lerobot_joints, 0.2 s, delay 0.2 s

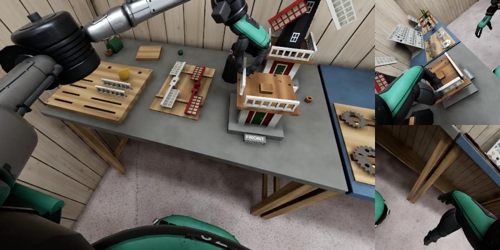R joints -54 5 40 109 78 -41 -63, 115 -449 668, 1 1 -100, 100 0 1, 96, tips 15 -12 123, 21 106 124, 4 106 125, -13 107 122, -28 104 102. L joints 89 25 -75 75 102 -70 -38, 547 -8 1021, 0 1 -100, -10 99 1, 4, tips 15 -36 124, 24 -55 125, 6 -56 125, -10 -43 56, -22 -42 50. Torso joints 271. Base. Head 17 49. Camera 115 22 1315, 55 20 -81, 29 -96 -3
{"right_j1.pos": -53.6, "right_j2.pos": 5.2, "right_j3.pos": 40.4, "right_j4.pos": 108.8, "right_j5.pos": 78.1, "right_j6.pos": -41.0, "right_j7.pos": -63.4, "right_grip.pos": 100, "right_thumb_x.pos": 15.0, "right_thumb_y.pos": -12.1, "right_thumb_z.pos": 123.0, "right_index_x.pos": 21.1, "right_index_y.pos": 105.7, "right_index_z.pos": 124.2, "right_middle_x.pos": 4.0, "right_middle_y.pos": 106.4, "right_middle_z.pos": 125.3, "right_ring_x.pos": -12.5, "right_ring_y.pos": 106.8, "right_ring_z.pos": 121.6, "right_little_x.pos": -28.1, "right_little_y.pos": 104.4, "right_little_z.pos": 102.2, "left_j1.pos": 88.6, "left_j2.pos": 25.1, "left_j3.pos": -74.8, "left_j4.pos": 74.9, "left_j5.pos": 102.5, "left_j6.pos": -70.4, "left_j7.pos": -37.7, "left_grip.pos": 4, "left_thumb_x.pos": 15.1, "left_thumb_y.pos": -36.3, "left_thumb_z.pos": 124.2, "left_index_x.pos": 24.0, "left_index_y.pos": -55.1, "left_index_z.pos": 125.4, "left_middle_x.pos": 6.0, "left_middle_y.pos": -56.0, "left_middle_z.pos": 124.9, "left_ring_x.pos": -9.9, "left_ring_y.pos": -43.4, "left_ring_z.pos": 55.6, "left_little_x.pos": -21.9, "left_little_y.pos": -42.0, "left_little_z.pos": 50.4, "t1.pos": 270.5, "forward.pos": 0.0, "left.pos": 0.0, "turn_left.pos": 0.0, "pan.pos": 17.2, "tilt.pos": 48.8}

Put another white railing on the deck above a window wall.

{"right_j1.pos": -53.6, "right_j2.pos": 5.2, "right_j3.pos": 40.4, "right_j4.pos": 108.8, "right_j5.pos": 78.1, "right_j6.pos": -41.1, "right_j7.pos": -63.4, "right_grip.pos": 100, "right_thumb_x.pos": 14.9, "right_thumb_y.pos": -12.0, "right_thumb_z.pos": 123.1, "right_index_x.pos": 21.1, "right_index_y.pos": 105.6, "right_index_z.pos": 124.3, "right_middle_x.pos": 3.9, "right_middle_y.pos": 106.3, "right_middle_z.pos": 125.3, "right_ring_x.pos": -12.6, "right_ring_y.pos": 106.7, "right_ring_z.pos": 121.6, "right_little_x.pos": -28.2, "right_little_y.pos": 104.3, "right_little_z.pos": 102.2, "left_j1.pos": 87.4, "left_j2.pos": 25.1, "left_j3.pos": -75.0, "left_j4.pos": 75.2, "left_j5.pos": 101.6, "left_j6.pos": -69.0, "left_j7.pos": -37.8, "left_grip.pos": 0, "left_thumb_x.pos": 16.2, "left_thumb_y.pos": -43.9, "left_thumb_z.pos": 122.1, "left_index_x.pos": 23.0, "left_index_y.pos": -50.5, "left_index_z.pos": 123.8, "left_middle_x.pos": 6.5, "left_middle_y.pos": -52.2, "left_middle_z.pos": 123.0, "left_ring_x.pos": -10.1, "left_ring_y.pos": -43.6, "left_ring_z.pos": 55.4, "left_little_x.pos": -21.5, "left_little_y.pos": -42.0, "left_little_z.pos": 50.3, "t1.pos": 270.5, "forward.pos": 0.0, "left.pos": -0.2, "turn_left.pos": 0.0, "pan.pos": 17.1, "tilt.pos": 48.7}
